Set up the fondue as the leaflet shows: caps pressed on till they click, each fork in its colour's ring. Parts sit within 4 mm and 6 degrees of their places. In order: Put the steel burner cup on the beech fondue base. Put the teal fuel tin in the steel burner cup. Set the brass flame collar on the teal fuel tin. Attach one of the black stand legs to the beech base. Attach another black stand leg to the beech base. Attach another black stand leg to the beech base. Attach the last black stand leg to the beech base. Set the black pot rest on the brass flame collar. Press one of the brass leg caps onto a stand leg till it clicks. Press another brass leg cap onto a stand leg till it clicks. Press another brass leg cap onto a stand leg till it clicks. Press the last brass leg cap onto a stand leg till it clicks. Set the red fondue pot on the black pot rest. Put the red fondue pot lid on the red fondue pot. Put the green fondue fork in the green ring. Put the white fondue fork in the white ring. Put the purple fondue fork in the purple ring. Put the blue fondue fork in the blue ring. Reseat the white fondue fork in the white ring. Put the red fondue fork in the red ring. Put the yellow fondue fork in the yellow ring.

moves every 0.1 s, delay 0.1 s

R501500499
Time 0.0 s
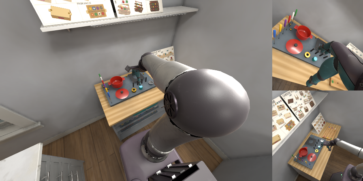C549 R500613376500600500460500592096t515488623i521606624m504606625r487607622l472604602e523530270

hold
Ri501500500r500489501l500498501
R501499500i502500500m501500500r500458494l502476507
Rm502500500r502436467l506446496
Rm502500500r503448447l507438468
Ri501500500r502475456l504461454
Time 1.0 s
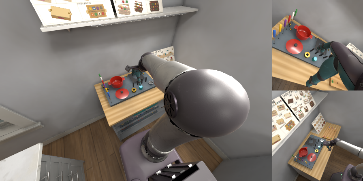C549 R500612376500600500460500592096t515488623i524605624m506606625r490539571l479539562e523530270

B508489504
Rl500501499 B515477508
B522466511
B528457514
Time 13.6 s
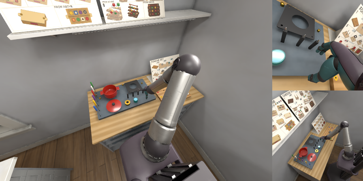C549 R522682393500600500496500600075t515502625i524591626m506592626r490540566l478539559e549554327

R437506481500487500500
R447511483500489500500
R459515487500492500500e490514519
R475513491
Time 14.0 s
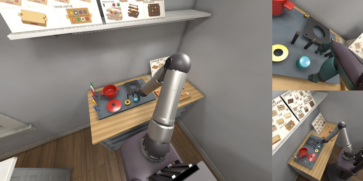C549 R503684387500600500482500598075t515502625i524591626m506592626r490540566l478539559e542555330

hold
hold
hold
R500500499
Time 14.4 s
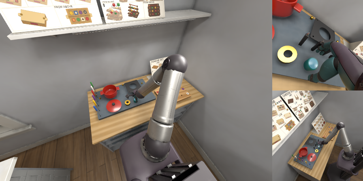C549 R498687386500600500479500598075t515502625i524591626m506592626r490540566l478539559e541558334

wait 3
R500505500t500503500i500496500m500495500
R500511501
R500515501t500503500i500496500m500495500
R501515501t500503500i500496500m500495500
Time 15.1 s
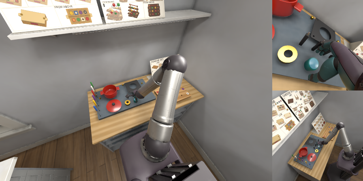C549 R498688386500600500479500598070t515504625i524589626m506588626r490540566l478539559e541559335

R501510500t500503500i500496500m500495500
R500505499500500500500t500503500i500496500m500495500
R500502499t500503500i500495500m500495500
Rt500503500i500495500m500495500
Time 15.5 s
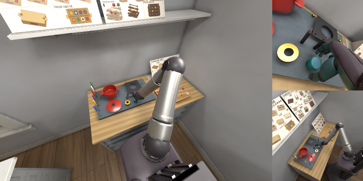C549 R498692386500600500479500598061t515507625i524584626m506583626r490540566l478539559e542563338

Rt500503500i500495500m500495500
Rt500503500i500495500m500494500
Rt500504500i500495500m500494500
Rt500504500i500494500m500494500
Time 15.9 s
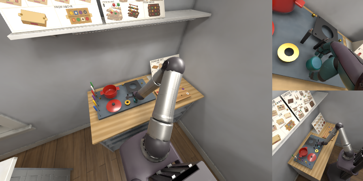C549 R498693386500600500479500598052t515510625i524578626m506576626r490540566l478539559e542563338

Rt500504500i500494500m500494500
Rt500505500i500494500m500494500
Rt500505500i500494500m500494500
Rt500500499i500494500m500499500
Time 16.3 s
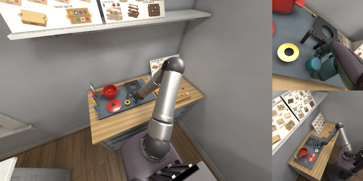C549 R498693386500600500479500598041t515514625i524571626m506570626r490540566l478539559e542563338

Rt500503500i500499500m500498499
Rt500510499i499497499m500495498r500500499l501500499
Rt501518498i499495498m500493497r500500497l501500497
Rt501515498
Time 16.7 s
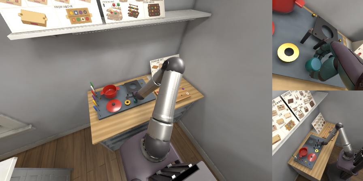C549 R498693386500600500479500598039t515514625i524568626m506568626r490540566l478539559e542563338

R501498499t501515498i499493499m500492498r500500497
R506491501500501500500r500500497l501501498
R514483503500503500500l501501498
R530478507500506500500i499493498m500492497r500500497l500500498
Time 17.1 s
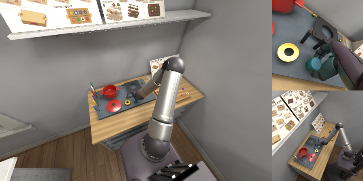C549 R498692386500600500479500598037t515516625i524568626m506568626r490540562l479540556e542563338

R545477511500509500500r500500497l500500498
R558480515500511500500t500517497m500491497l500500498e516484477
R565483517500513500500i499493498r500501497l500501498e518488480
R569487518500513500500m500492497l500501498e518492483
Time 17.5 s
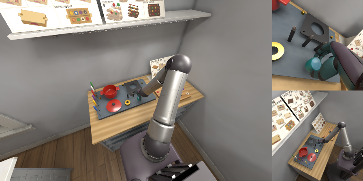C549 R510685390500600500488500599037t515516625i524568626m506568626r490540559l479540553e545556331

R571489518500514500500e516494486
R572491518500514499500e514497489
R571492518500514499500t501516497r500501499l500501499
R571492518500514499500
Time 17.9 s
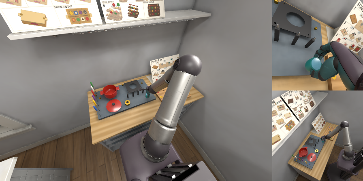C549 R532682396500600500503500600037t515516625i524568625m506568626r490541557l478541551e550554326

R571493519500514500500
R571493518500514500500r499502499
R571494518501514500500
R571495518501514499500
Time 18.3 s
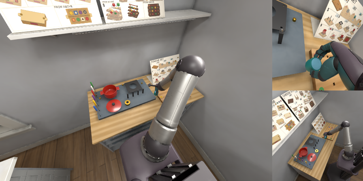C549 R554680402500600499518501598037t515516624i524568625m506568626r490542556l478542551e552555326

R572496518501514499500t501517497i499492498m500491497
R571497518500514499500
R571499518500514500500t502519497m500490497
R568502517500514500500t502520497i499491498
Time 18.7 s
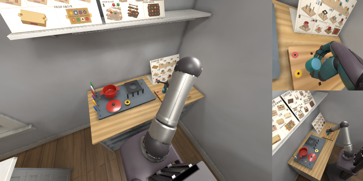C549 R577679408500600500533500594037t515516624i524568625m506568626r490543556l478542550e552558330

R563505516501513499500
R551511512501510499500
R537515509501507499500
R521513504
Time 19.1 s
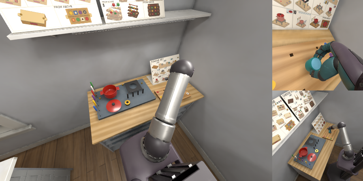C549 R596680413500600500545500589037t516516625i524568626m506568626r490543556l478542550e552566337

R510508501
R503502500500501499500
hold
R499499499
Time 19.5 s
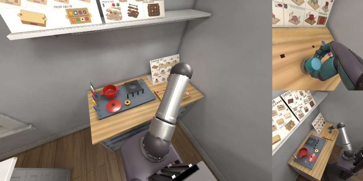C549 R603685415500600500549500587037t516516625i524568626m506568626r490543556l478542550e554571339

hold
hold
hold
R500500499
R501502500500500499500
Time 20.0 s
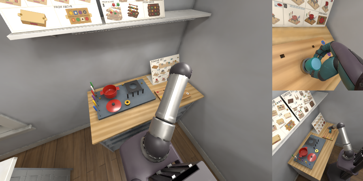C549 R603685415501600500549500587037t516516625i524568626m506568626r490543556l478542550e553571340

R501504501500500498500
R501505500
R500506500
R499506499
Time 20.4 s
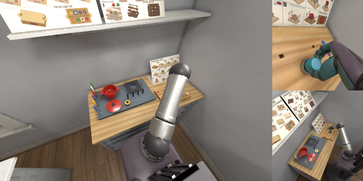C549 R604686416502600500549499587037t516516625i524568626m506568626r490543556l478542550e553572340

R499506499
R500506499
R500506499
R500506499
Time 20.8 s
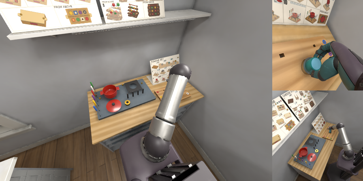C549 R604688416502600500549499587037t516516625i524568626m506568626r490543556l478542550e554573341

R499506499
R499506499
R499506499
R500505498
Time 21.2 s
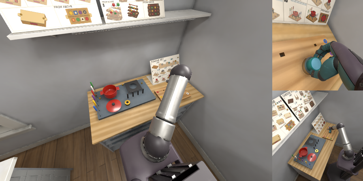C549 R603691416502600500549499587037t516516625i524568626m506568626r490543556l478542550e555575341

R500504498
R500504498
R499504499
hold
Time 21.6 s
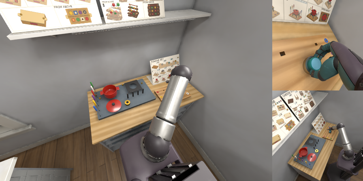C549 R604693416502600500549499587037t516516625i524568626m506568626r490543556l478542550e556576341

hold
R499499499
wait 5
R499500498t501512499i499495499m500494498
R500499498t500502500i500499500m500499500
R500492498t500498500i500502500m500502500
R498483498t500496500i500504500m500504500
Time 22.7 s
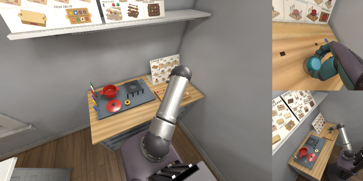C549 R604693416502600500549499587038t516515625i524568626m506568626r490543556l478542550e556576342

R491475497500498500500t500493499i500511499m500511499r500499501l500499501
R481472494500496500500t500482499i500522499m500523499r500499502l501497503
R464475488500492500500t500483499i499524499m500524499r500498506l500499504
R448479484500488500500t500490500i499516500r500499504l501498504
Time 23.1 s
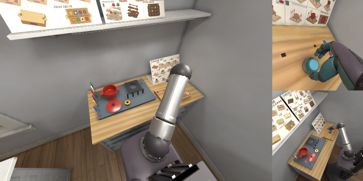C549 R601687415502600500548499588058t515507624i525580625m506580626r490542557l478541551e554571340

R437483481500485500500t500498500r500499507l501499505
R431486479500484501500m500501500l501499504
R429489479500483501500r500499504l500500503
R428491478499483501500r500500502l500500502
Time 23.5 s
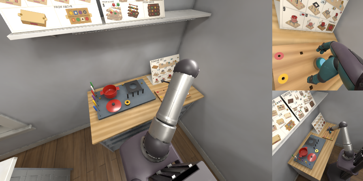C549 R587681411502600500537499593084t515497624i524596625m506596625r490541563l479539557e554561332

R427492478499483500500
R427493478500483500500r500500501
R427494478500483501500
R428495478500483501500
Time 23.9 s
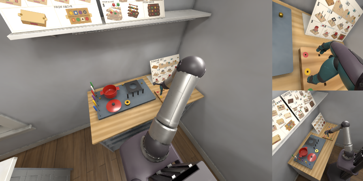C549 R564679405502600500520500598084t515497624i524596625m506596625r490541566l478539559e553555325

R428495478500483501500
R427496478500483501500e489492496
R428496478499484501500e486493498
R428496478499484501500e483494500
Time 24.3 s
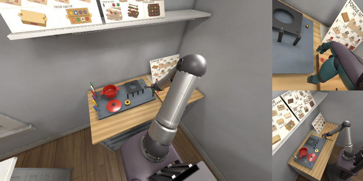C549 R538677397502600501499499600084t515497624i524596625m506596625r490540566l478539559e550551323

R428496478499483501500
R428496478500483501500
R428496478500483501500
R428496478500483501500
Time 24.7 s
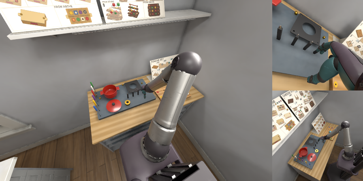C549 R515676391501600500480500598084t515497624i524596625m506596625r490540566l478539559e544549323

R429496478500484500500
R433497479500484500500
R441499481500486500500
R451505485500488501500
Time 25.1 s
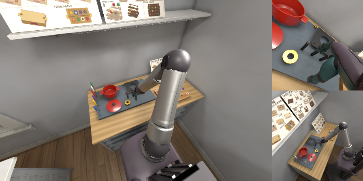C549 R492675384501600500463500593084t515497624i524596625m506596625r490540566l478539559e535548324

R464519489500492501500
R476533492500495501500e504531536
R486541495500497501500e510538540
R493540497e512539536
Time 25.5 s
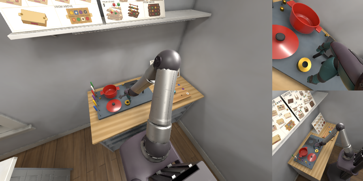C549 R479680380501600500453500588084t515497624i524596625m506596625r490540566l478539559e530552330

R498528498500499500500e509528524
Re505516513
hold
hold
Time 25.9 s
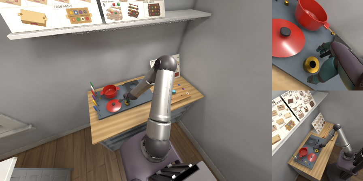C549 R477690379500600500452500588084t515497624i524596625m506596625r490540566l478539559e533562339

R500500499
hold
R500501499t500506500i500495500m500495500
R501507499
R501513499t500506500i500495500m500495500
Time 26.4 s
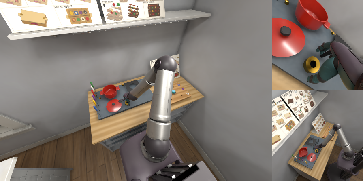C549 R477691379500600500452500588082t515498624i524595625m506595625r490540566l478539559e533562340

R501517499t499506500i500495500m500495500
R501517500t499506500i500495500m500495500
R501512499t500506500i500495500m500495500
Rt500505500i500495500m500495500
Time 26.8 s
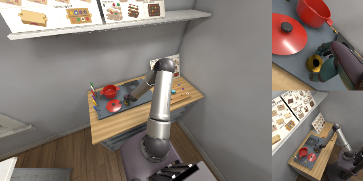C549 R477696379500600500452501588065t515507624i523587625m506587625r490540566l478539559e534567343

Rt500505500i500495500m500495500
R500500499t500505500i500495500m500495500
Rt500504500i500495500m500495500
Rt500504500i500495500m500495500
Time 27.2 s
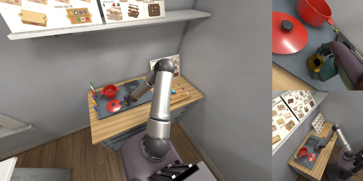C549 R477697379500600500452500588053t515513624i523581625m506581625r490540566l478539559e534568344

Rt500499500i501500500m500495500
Rt500504500i500499500m500499500
Rt501511499i499496500m500497499r500500497l501501498
Rt501519498i499492499m500494498
Ri499492499m500492498r500500497l501501497
Rt501518497i499490499m500490498r500500497
